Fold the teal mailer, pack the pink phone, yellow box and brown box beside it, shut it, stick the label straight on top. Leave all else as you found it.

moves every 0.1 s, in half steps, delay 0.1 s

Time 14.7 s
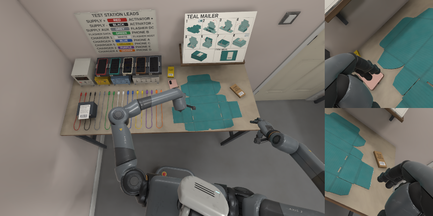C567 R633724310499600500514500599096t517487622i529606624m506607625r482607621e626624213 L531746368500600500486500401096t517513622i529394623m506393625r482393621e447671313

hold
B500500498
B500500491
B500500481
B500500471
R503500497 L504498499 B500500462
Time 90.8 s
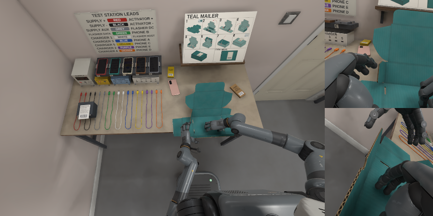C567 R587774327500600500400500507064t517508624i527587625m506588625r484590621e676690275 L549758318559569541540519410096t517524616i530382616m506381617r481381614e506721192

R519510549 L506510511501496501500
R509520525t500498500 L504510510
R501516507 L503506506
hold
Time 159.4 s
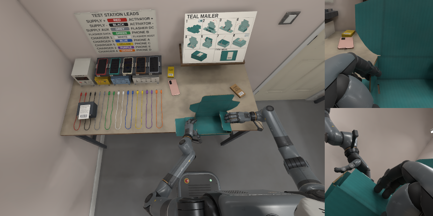C567 R612760336428570499430428499049t514514623i526579625m506580625r485579621e667711260 L557765328562574526527511404096t517537607i528400626m506393626r481387619e489719217

Lm500498497
Li501487494m500498499
Li501488494m500501501
Lm500505504
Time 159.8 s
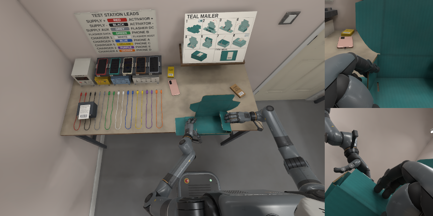C567 R612760336428570499430428499049t514514623i526579625m506580625r485579621e667711260 L558765328562574525526510404096t517537607i530390622m506386621r481387619e488718217

Li501493496m500507505
Li500498499m500509505
Lt501493507i500497498m500502502r501509502
Lt501486511i500497498m500499499
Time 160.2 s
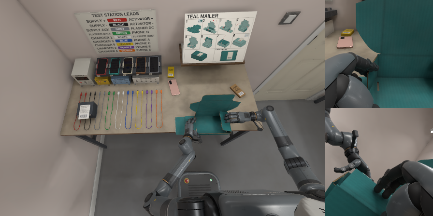C567 R612760336428570499430428499049t514514623i526579625m506580625r485579621e667711260 L558765328562574525526510404096t517537607i530388621m506385624r481387619e488718218

Lt503475514
Lt502478510i499505502m500512502
Li500504502m500513503r500501500
Lt501487504i500501500m500510502
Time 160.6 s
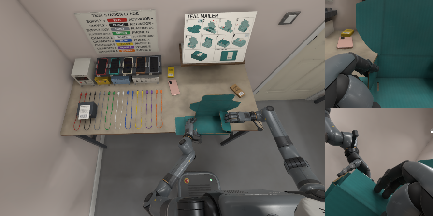C567 R612760336428570499430428499049t514514623i526579625m506580625r485579621e667711260 L558765328562574525526510404096t519515621i529390622m506385623r482396621e488718218

Lt502488503i501495498m500504501
Li501493497m500503500
hold
Lt500500499i501496498m500506501
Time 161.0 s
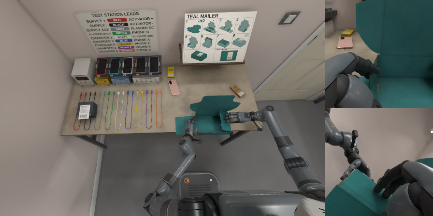C567 R612760336428570499430428499049t514514623i526579625m506580625r485579621e667711260 L558765328562574525526511404096t521503625i529393623m506388624r482397621e488718217

Lt499505498i500497499
hold
Lt499508498
Lt500501500
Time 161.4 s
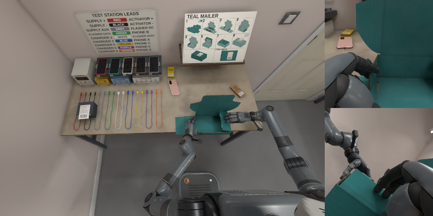C567 R612760336428570499430428499049t514514623i526579625m506580625r485579621e667711260 L558765328562574525526511404096t520507623i529392623m506388624r482397621e488718218

Lt501494502
Lt501494501
R501500501500500500500 Lt501494501
R503500503500500503500 Lt500494501i500498499
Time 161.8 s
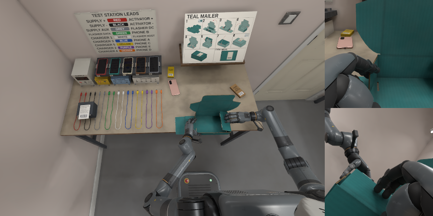C567 R612760336428570499430428499049t514514623i526579625m506580625r485579621e667711260 L558765328562574525526511404096t520506624i529392623m506388624r482397621e488718218

R506500506 L500500500t500494502m500505501
R507500507500500503500
R507498507500500503500 Lt501494501
R506498506501502504500
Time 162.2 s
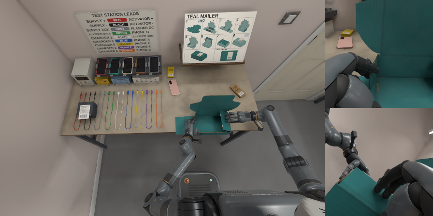C567 R613760336427568499432427499049t514514623i526579625m506580625r485579621e666710261 L558765328562574525526510404096t520504624i529393623m506388624r482397621e488718218

R506500506500502503500
hold
hold
hold
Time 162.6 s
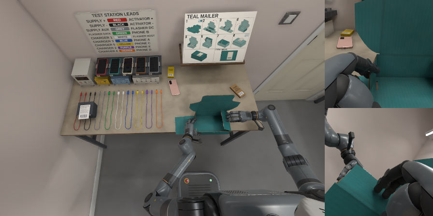C567 R614759337425566499434425499049t514514623i526579625m506580625r485579621e666710262 L558765328562574525526511404095t520502624i529392623m506388624r482397621e488718218

R492508506500498486500
R485514510501498473500
R483514509500500469500
R487516502500500469500
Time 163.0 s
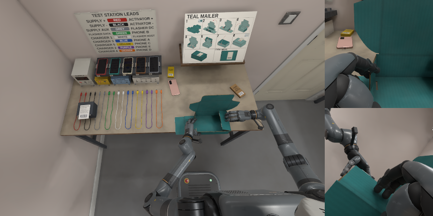C567 R613761338432573499427432498049t514514623i526579625m506580625r485579621e666709263 L558765328562574525526511404095t520501625i529392623m506388624r482397621e488718218

R490514499501500467500 Lt499510498
R493512499501500470500 Lt499508499
R496506499500500480500 Lt499507498
Lt500503499
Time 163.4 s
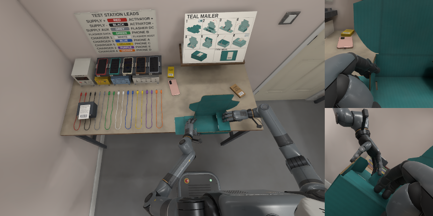C567 R611764339451587499413451498048t514514623i526579625m506579625r485579621e669709261 L558765328562574525526511404096t520508623i529393623m506388624r482397621e488718218

Lt501500500
Lt501496501
R500504500501500499500 Lt500497501
R499506501500500492500e510492501
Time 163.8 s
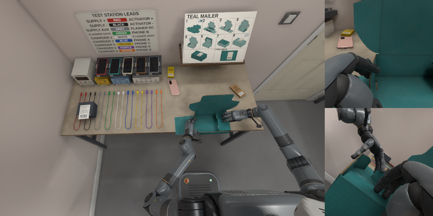C567 R611764339453589499412453498048t514514623i526579625m506579625r485579621e670709260 L558765328562574525526510404096t520511623i529393623m506388623r482397621e488718218

R499506501500500483500
R499506501500500480500
R499508499500500480500
R500508500
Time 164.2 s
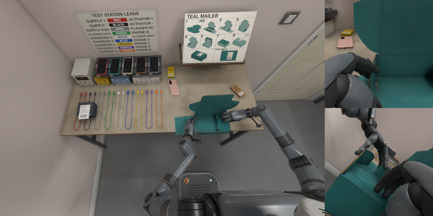C567 R611765339462593499407462498049t514514623i526579625m506580625r485579621e672707261 L558765328562574525526510404096t519509623i529393623m506388623r482397621e488718218

hold
hold
hold
R501510499504502490500t502505500m500499500r500495500
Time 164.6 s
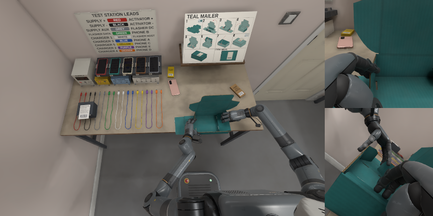C567 R611766339467594499406467498049t514514623i527579625m506580625r485579621e672707261 L558765328562574525526510404096t519509623i529393623m506388624r482397621e488718218

R501518496510504482500
R503522494510502479500r500495500
R503520494507502479500t501504500r500501500
R503518497503502480500r500501500
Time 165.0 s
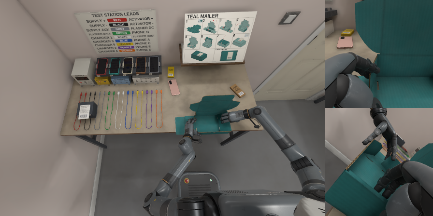C567 R611768338477597505403477498044t516519623i527580625m506579625r485575621e674707259 L558765328562574525526510404096t519509623i529393623m506388624r482397621e488718218

R504518499501500482500t501503500 Lt500498501
R503514500500500483500t500503500
R501510499501500484500t501505499i500496500m500498499r500499500
R504508499
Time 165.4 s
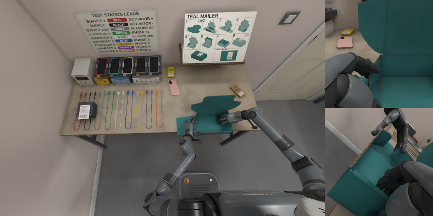C567 R612772338491599507400491498041t517522623i527580625m506579625r485576621e674707259 L558765328562574525526510404096t519507624i529393623m506388624r482397621e488718218

R506506500500500500500i500496500m500497500 Lt500499500
R508502500497500514500t500503500m500497500r500499500 Lm500504501
R508500500499500527500t500503500i500497500
R508498500500500534500t500504500i500496500
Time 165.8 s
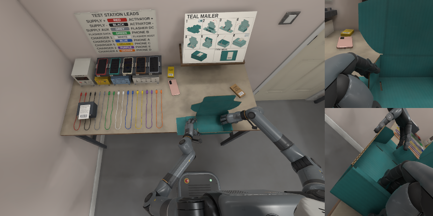C567 R613773338490599507400490498035t517525623i526577625m506577624r485575621e674707259 L558765328562574525526510404096t519507624i529393623m506388624r482397621e488718218

R507496501500500534500t500506499i500495499m500497499r500499500
R504496501500500525500t501507498i500495499m500496499
R500496500500500514500t501508498i500494499r500498500
Rt501508498m500496500
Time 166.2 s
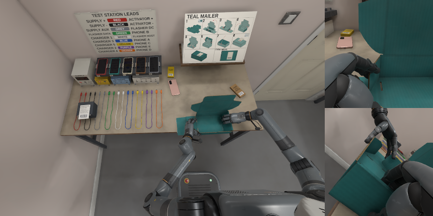C567 R614772338468594507405468498031t517528623i526575624m506575624r485575621e673709257 L558765328562574525526510404096t519507624i529393623m506388624r482397621e488718218

Rt501508498i500494499r500498500
R500500500t501509498i500494499m500496500r500498500
Rt501510498i500494499m500496499r500498500
Rt501510498i500493499m500496499r500498500
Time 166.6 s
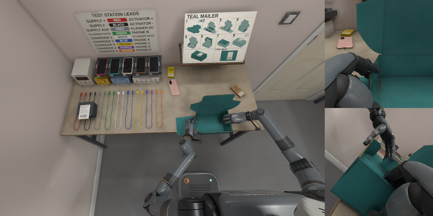C567 R614772338466594507406466498024t517531622i526572624m506572624r485573621e673709257 L558765328562574525526511404096t519507624i529393623m506388624r482397621e488718218

Rt501510498i500493499m500496499r500497499
R500498500499500504500t501511497i499492499m500495499
R501498501500500508500t501513496i499491498m500494499
R501500501500500511500t501514495i499491498m500494499r500498500
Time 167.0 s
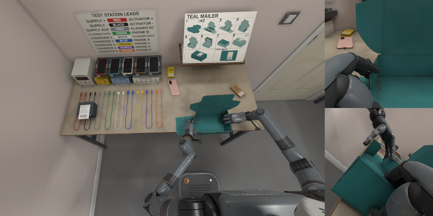C567 R614772338465593506406465498020t517533622i526570624m506570624r485571621e673709257 L558765328562574525526511404096t519507624i529393623m506388624r482397621e488718217

R503500500500500511500t502516495i499490498
R503498500500500508500m500493498
Rt502517494i499488497r500497499
Rt502518493m500492497r500496499
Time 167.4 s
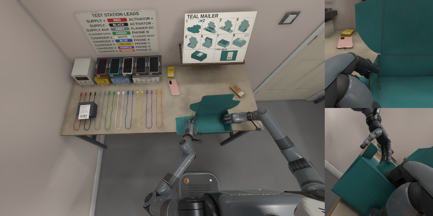C567 R614771338458591506409458498019t517534622i526570625m506570625r485572621e672710257 L558765328562574525526511404096t519507624i529392623m506388624r482397621e488718217

hold
Rt503520493i499487496m500491497 Li500498499
hold
Rt503521492i499485496r500496499
Rt503522491m500490497
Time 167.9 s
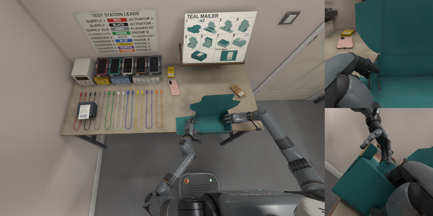C567 R614771338458591506409458498019t517534622i526569624m506570625r485571621e671710258 L558765328562574525526511404096t519507624i529393623m506388624r482397621e488718217

Rt504523491
Rt504524490i499484495m500490496r500495499
hold
Rt504526489i499483495m500489496
hold
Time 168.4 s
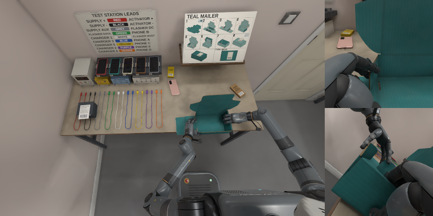C567 R614771338458591506409458498018t517535622i525569625m506570624r485571621e671710258 L558765328562574525526511404096t519507624i529393623m506388624r482397621e488718217

R500498500500500503500t504528488i499482494r500495499
R501498499500500508500t505529487
R501498499500500511500
R503498500500502514500t505530486i499481494m500488496r500494499
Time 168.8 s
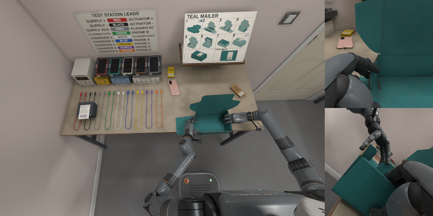C567 R614771338456589506410456498017t517535622i525568624m506569625r485571621e671710258 L558765328562574525526511404096t519507624i529393622m506388624r482397621e488718217

R503498500500500511500
Rt505529485i499481493m500488495r500493498
Rt505530484
Rt505531484i499481493
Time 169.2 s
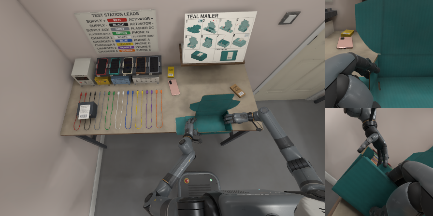C567 R615771338451587506413451498014t517536622i525566624m506567624r485569621e670710258 L558765328562574525526511404096t519507624i529392622m506388624r482397621e488718217

Rt505532483
hold
hold
R497500500500500489500 Li500499500m500503501
R492502500500500475500
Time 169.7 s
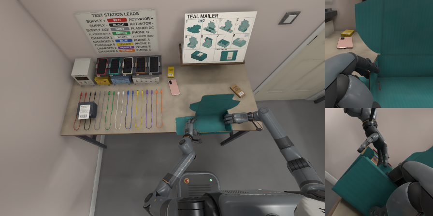C567 R615771338452587506412452498013t517537621i525566624m506567624r485569621e670710258 L558765328562574525526511404096t519507624i529392622m506388624r482397621e488718217

R490502499501502467500
R491504497501502465500t506534483i498480493m500487496
R493504499501500465500
R492504500501500467500
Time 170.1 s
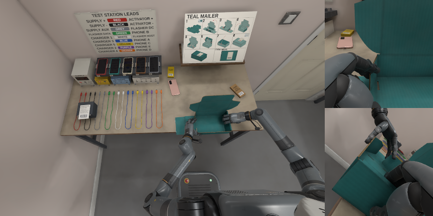C567 R614772338473596506404473498012t517537622i525565623m506566623r486567620e673708257 L558765328562574525526511404096t519507624i529392623m506388624r482397621e488718217

R494506500500502469500t506536480r500498500
R494510497500500469500e504486516
R496512499500500469500
R496516499500500469500
